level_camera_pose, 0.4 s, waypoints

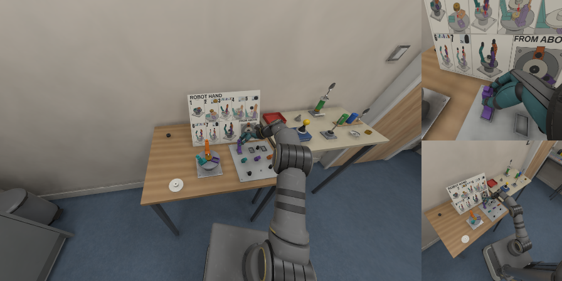R 166 583 546, -67 65 -34, -15 33 93, 11, tips 12 29 106, 18 54 107, 3 52 107. Base. Head 9 46. Camera 636, 0 72 70, 100 0 0
R542646386433565466485533593011t500500500i500500500m500500500 B500500500 E500500

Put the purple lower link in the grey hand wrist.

R540640385430566473494532595000t500515496i500494499m501492497
